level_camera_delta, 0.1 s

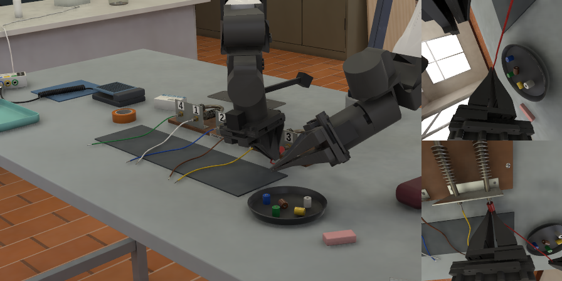R 96 448 1189, 12 99 6, 71 -5 -70, 5. L 88 408 1025, -88 41 -24, 46 84 -29, 1. Camera 1293, -1 33 94, 100 4 0

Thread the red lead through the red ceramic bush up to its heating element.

R502500502500500500500 L499498499500500500499
